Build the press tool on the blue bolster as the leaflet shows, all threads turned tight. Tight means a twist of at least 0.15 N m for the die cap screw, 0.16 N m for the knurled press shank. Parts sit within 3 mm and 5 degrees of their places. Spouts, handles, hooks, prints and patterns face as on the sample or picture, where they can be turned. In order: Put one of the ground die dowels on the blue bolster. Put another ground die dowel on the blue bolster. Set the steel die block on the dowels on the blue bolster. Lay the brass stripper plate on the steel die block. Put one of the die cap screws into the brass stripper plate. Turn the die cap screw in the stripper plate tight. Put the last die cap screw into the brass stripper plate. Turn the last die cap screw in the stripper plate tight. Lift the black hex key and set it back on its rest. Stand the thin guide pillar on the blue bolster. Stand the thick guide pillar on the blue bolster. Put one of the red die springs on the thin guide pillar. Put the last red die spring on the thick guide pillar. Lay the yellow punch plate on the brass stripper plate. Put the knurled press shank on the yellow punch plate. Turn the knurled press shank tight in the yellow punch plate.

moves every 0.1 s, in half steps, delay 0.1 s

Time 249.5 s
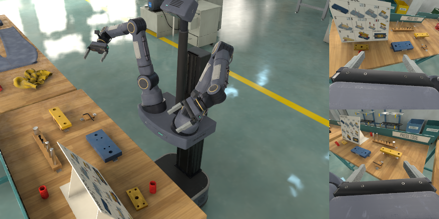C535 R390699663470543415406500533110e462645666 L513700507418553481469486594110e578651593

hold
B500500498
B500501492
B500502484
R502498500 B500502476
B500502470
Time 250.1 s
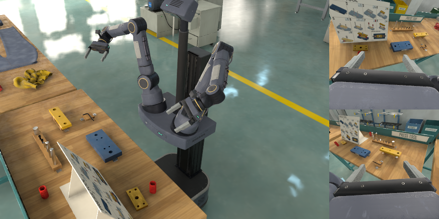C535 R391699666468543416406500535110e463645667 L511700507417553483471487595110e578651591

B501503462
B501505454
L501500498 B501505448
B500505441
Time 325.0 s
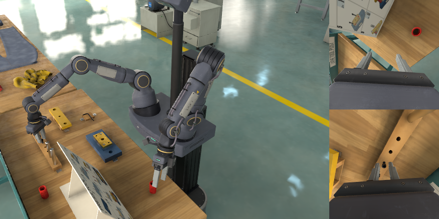C535 R340761541500600501467501406018e396666582 L499728443484591461541542581069e548621507

hold
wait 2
R502476501
R504450501500496500500
R518432500500484500500
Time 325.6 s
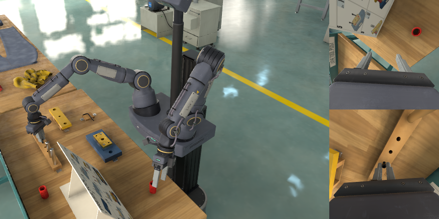C535 R340759541500600501467501406011e396665582 L499728443484591461541542581069e548621507

R539430499500472500500
R571446497500466500500
R598468495500464500500
R609482492500464500500
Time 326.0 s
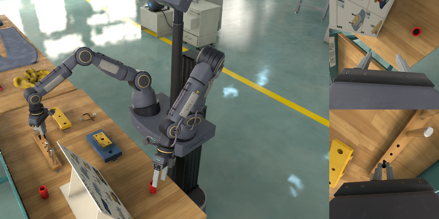C535 R345747541500600500480500402011e402654586 L499728443484591461541542581069e548621507

R614484493500464500500
R614484493500464498500
R612482493501464498500
R610482494502466500500
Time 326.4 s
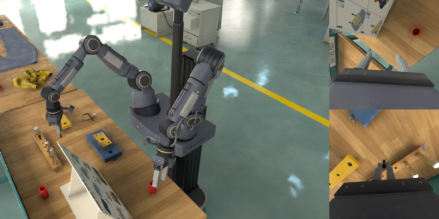C535 R370743539499600500510500400011e411641590 L499728443484591461541542581069e548621507

R612484493500464500500
R614484493500464498500
R610482494500466498500
R609482492500466500500e528478512
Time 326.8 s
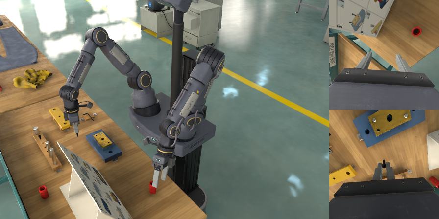C535 R394740537500600500535501406011e420634593 L499728443484591461541542581069e548621507

R612484493500464500500
R610484494502464500500
R608486494501464498500
R589500495500468498500
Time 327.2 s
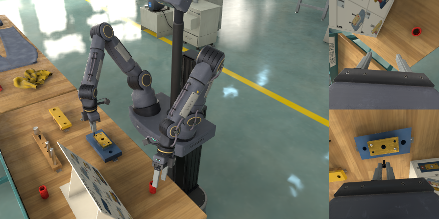C535 R417737535499600501558501419011e426629595 L499728443484591461541542581069e548621507

R567518498500470498500
R537530499500478500500
R515536501500484500500
R500528502
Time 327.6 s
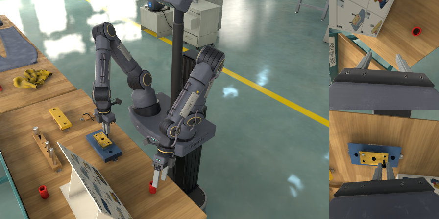C535 R431739534499600501574501433011e428628592 L499728443484591461541542581069e548621507

R499518502
R500508502500500500500
R500502502
hold
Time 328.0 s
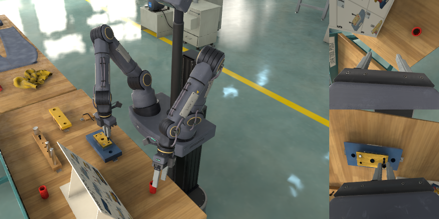C535 R431744534500600501576501435011e427630588 L499728443484591461541542581069e548621507

hold
hold
R500500502500456500500
R500500502500414500500
R500500502500396498500
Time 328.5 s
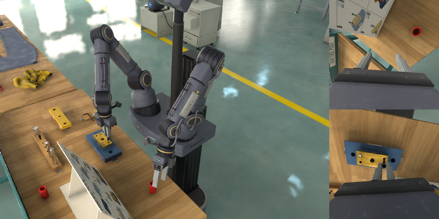C535 R431744534499600501583501444011e426630589 L499728443484591461541542581069e548621507

R500498502501396498500
R500498502500392500500
R500498502500392500500
R502498501500394500500e470520512
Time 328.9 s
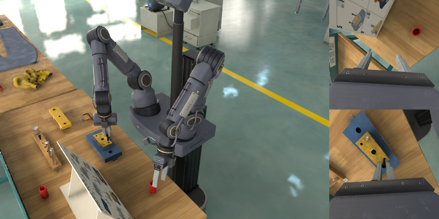C535 R431744534500600501598500518011e421633591 L499728443484591461541542581069e548621507

R502500501500392500500
R500500502500392500500
R500498502501392498500
R500498502501394498500
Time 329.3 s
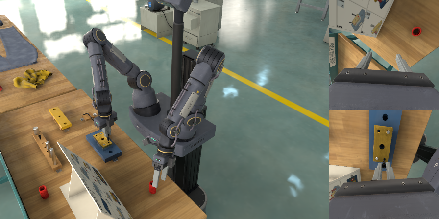C535 R431744534499600501558500582011e415637593 L499728443484591461541542581069e548621507

R500500502500394500500
R500500502500394500500
R500498502500392500500
R500498502500394498500e471528509
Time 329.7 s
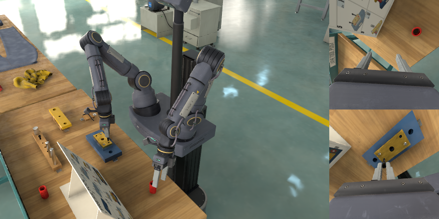C535 R431744534500600501494499600011e410641594 L499728443484591461541542581069e548621507

R502500501500392498500
R500500502500392500500
R500500502500392500500
R502498501500392500500
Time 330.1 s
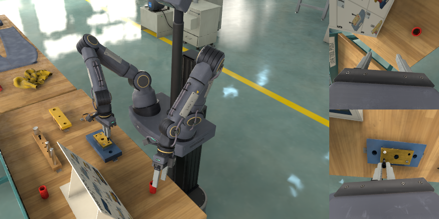C535 R431744534500600501420499560011e405647596 L499728443484591461541542581069e548621507

R502500501500402498500e477532506
R502508501500436500500
R502518501
R502518501500496500500
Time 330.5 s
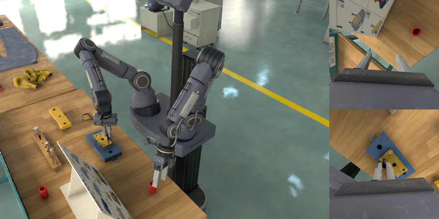C535 R431745534500600500400500498011e401652597 L499728443484591461541542581069e548621507

R500516502
R500520502
R500526502
R503528503
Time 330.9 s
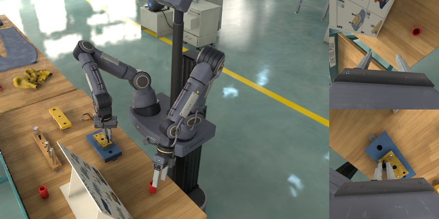C535 R431749534500600501400500496011e399654595 L499728443484591461541542581069e548621507

R501526504
R500518502
R500512502
R500506502
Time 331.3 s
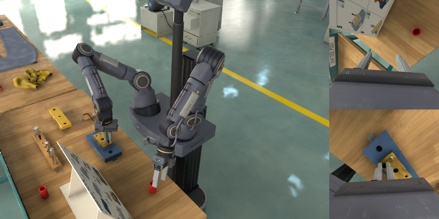C535 R431754534500600501400500496012e398657593 L499728443484591461541542581069e548621507

hold
hold
R500504502498544500500
R500504502498588500500e509486496
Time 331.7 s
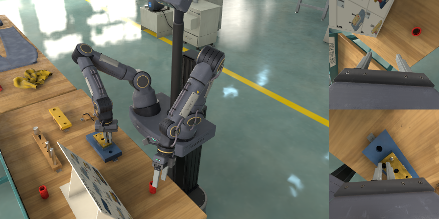C535 R431755534500600501400500498011e398657593 L499728443484591461541542581069e548621507

R500504502500610500500
R500504502500612500500
R500504502500612500500
R502504501500612500500
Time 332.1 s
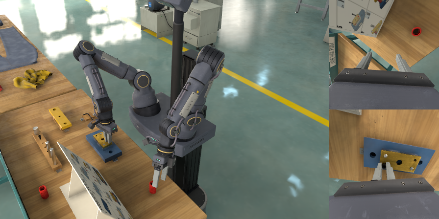C535 R431755534500600500428500569011e401653592 L499728443484591461541542581069e548621507

R502504501500612500500e518480489
R502502501500612500500
R502502501500612500500
R502502500498612500500
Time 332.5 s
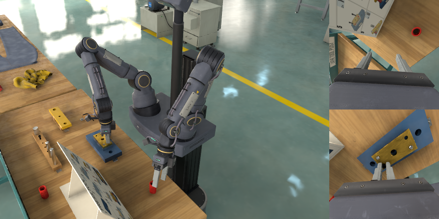C535 R431755534500600500498500600011e405648590 L499728443484591461541542581069e548621507

R502502500498614500500
R502502500500614500500e521482485
R502502500500614500500
R502502500498614500500
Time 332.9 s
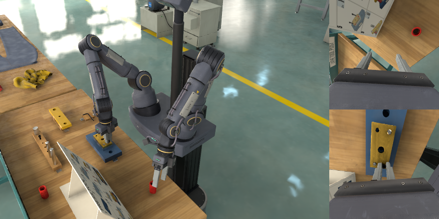C535 R431755535500600501571499571011e410643588 L499728443484591461541542581069e548621507

R501502498498614500500
R501502498500612500500
R501502498498614500500
R500502498498614500500e527486485
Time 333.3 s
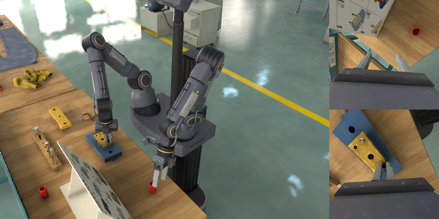C535 R431755535500600501600500498011e416639585 L499728443484591461541542581069e548621507

R500502498498612500500
R500502498499612502500
R500502498499612502500
R500502498498614500500
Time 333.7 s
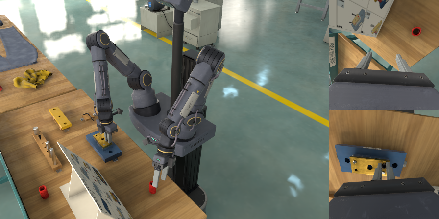C535 R431755535500600500568500427011e422635582 L499728443484591461541542581069e548621507

R500502498498614500500e527490485
R500502500498612500500
R500502500498612500500
R500502500500610500500
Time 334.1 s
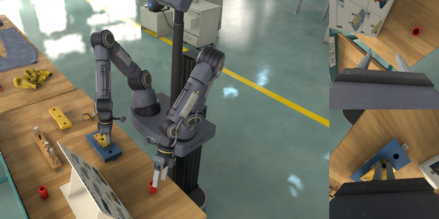C535 R431755534500600500494500400011e429632579 L499728443484591461541542581069e548621507

R498502500500610502500
R498502500500614502500
R500502502499616502500
R500502502499614502500
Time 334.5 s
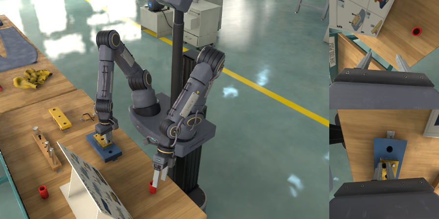C535 R431755534500600501424501435011e436630575 L499728443484591461541542581069e548621507

R500502502500612500500
R500502502500606500510e554496468
R500500502500568500507
R500500502500528502500
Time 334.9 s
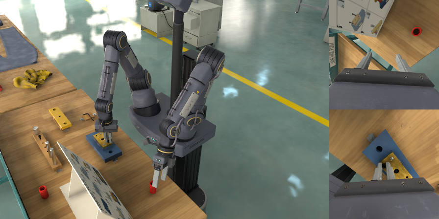C535 R431755534500600500400500504011e445628570 L499728443484591461541542581069e548621507

hold
hold
hold
hold
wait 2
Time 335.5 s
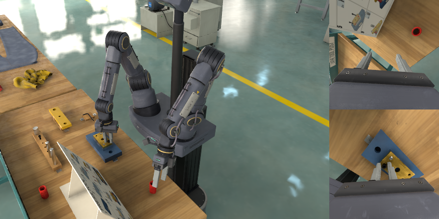C535 R431755534500600501400500509018e448628568 L499728443484591461541542581069e548621507

hold
R501500504
hold
R499500502
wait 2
R500500502500456500500e500500500
R500500502500410498500
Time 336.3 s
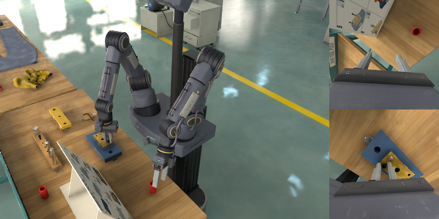C535 R431755534500600501400500509018e448628568 L499728443484591461541542581069e548621507

R502498501500388498500
R500498502500388500500
R501500504500386500500
R501500504500386500500
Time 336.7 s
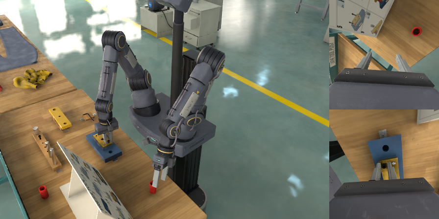C535 R431755534500600500419500441018e443629571 L499728443484591461541542581069e548621507

R500498502500388498500
R500498502500388498500
R500500502500388500500
R500500502500384500500
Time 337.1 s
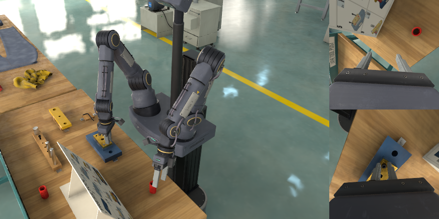C535 R431755534500600500488500401018e435630575 L499728443484591461541542581069e548621507

R500498502500386500500
R500498502500386500500e458514521
R500500502500388500500
R500500502500386500500
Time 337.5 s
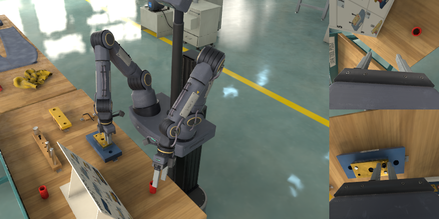C535 R431755534500600500566500424018e428633579 L499728443484591461541542581069e548621507

R500500502500386500500
R500498502500386500500
R500500502502386500500
R500500502502386500500
